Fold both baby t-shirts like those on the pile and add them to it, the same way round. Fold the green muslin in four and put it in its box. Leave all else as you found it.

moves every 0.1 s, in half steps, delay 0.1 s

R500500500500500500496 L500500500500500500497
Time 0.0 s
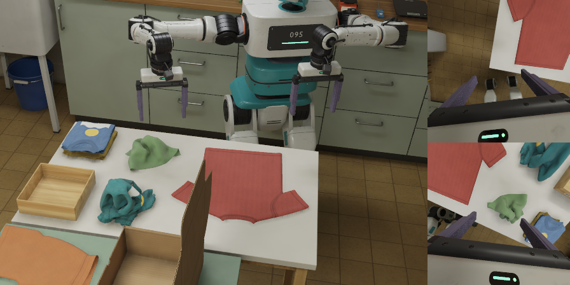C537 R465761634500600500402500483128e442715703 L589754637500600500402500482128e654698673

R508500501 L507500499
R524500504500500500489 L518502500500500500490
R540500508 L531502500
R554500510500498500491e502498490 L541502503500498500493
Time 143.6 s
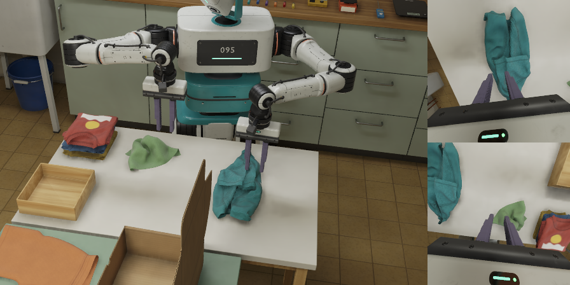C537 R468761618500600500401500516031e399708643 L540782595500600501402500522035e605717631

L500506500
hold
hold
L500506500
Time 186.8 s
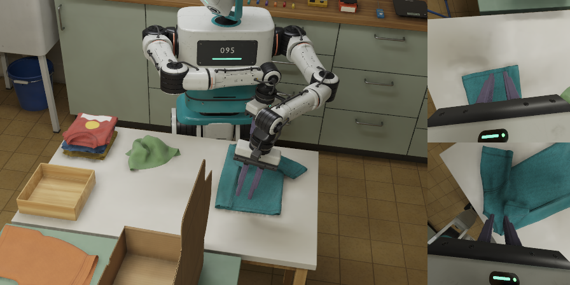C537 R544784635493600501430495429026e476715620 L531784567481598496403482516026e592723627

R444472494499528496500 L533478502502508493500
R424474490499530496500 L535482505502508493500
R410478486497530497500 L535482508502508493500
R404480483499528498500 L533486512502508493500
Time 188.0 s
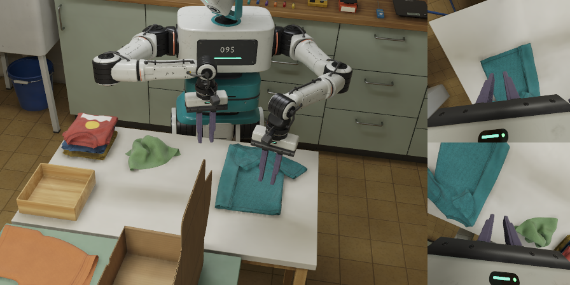C537 R500774619501600500401501486026e425711624 L548776576494600501406494533026e602717630

R465502420498524501500 L512502537502508499500
R468504417498526501500 L509504539502506499500e530498514
R472504419498526501500 L509504539500506497500e527494514
R477504421498524501500 L508502538500508497500
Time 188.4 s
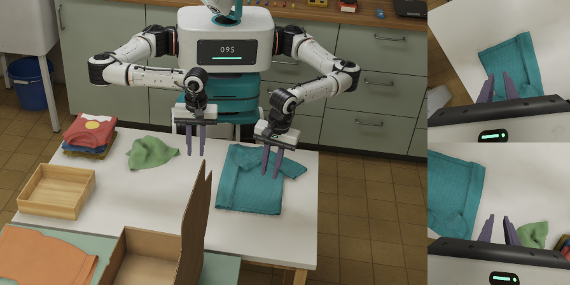C537 R492774602500600500400500505026e421713626 L551777584495600500408496538026e609717633

R487504425497524500500 L506504536502508499500
R496504429497524500500e521498491 L502504534502506499500
R508508431500522500500e537494485 L494506534500504497500
R519510432500522500500 L487508534500506497500
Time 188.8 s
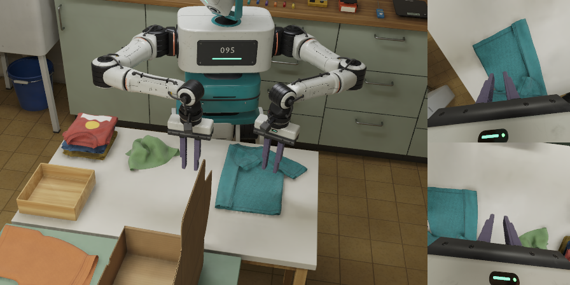C537 R489775586500600500403500523026e424714625 L552778591497600500410497543026e614717636

R531514431497522500500 L480510535500506497500
R539516431497522500500 L475510536500504497500
R548516435498522501500 L474508534502504499500
R548516442498518501500 L473508530500506500500
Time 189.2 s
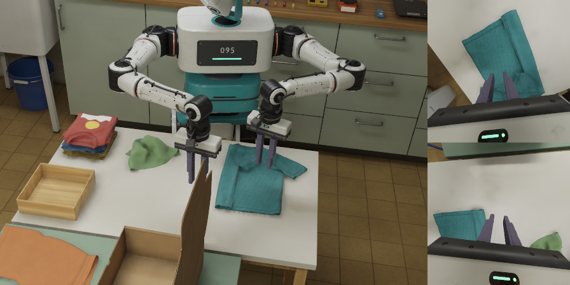C537 R496778570500600500408500539026e437715620 L547780599499600500411499546026e614717635

R543514454497514500500 L476508525500504500500
R532510466497512500500 L481506518502502499500
R519504482 L490502510
R508502494
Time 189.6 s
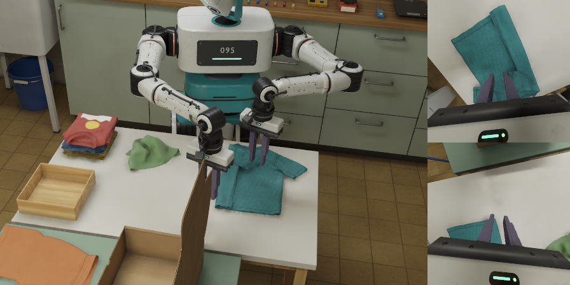C537 R504781561500600500413500549026e454717618 L543781604500600500413500549026e612718634

hold
hold
B500500501
B500500509
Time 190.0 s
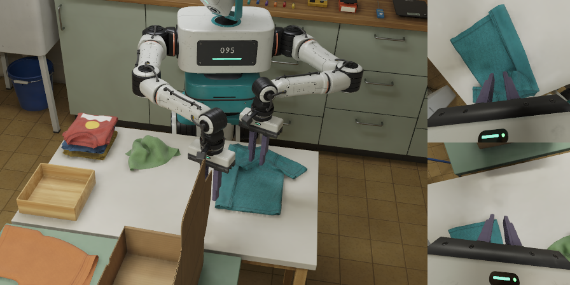C537 R505781561500600500413500549026e455717618 L543781604500600500413500548026e612718634

B500500525
R503500500 B500500542
R506500501 L503500500 B500500555
L503500500 B500500563
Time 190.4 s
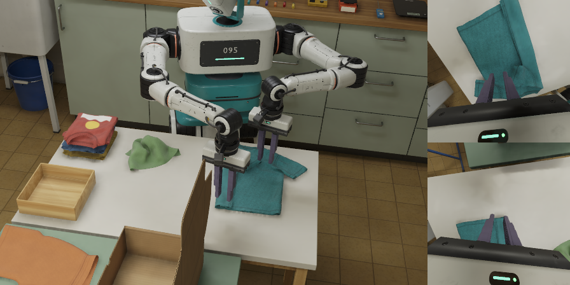C537 R519781561500600499409500541026e462717614 L553781607500600500408500540026e617718641

B500500565
B500500562
B500500553
B500500540
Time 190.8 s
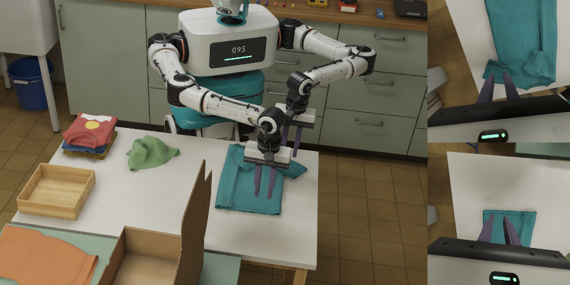C537 R548781564500600500403500522026e482717605 L572781616500600500402500522026e629718662

B500500524
R497500500 L499500498
R496500498
L497500500
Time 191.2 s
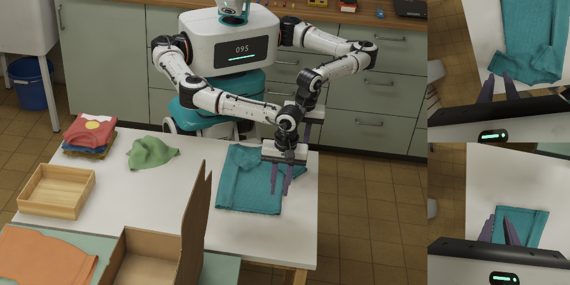C537 R556781567500600499401500516026e491717603 L578781620499600500401499516026e632718672

hold
R501500502 L500500500
hold
hold
L500500500500494500500
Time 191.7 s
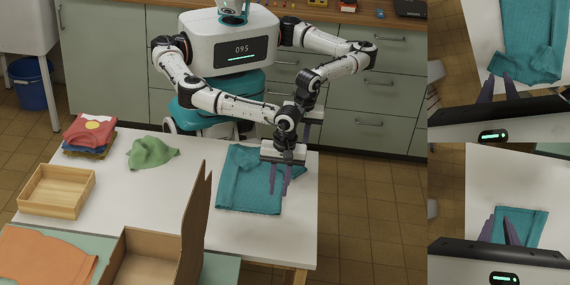C537 R556781566500600499401500516026e490717603 L577781620500600500401500516026e632718671

L500500500500486500500
R502500499 L500500500500478500500
L501502502500472500500
R502502499498500501500 L500502503500468500500
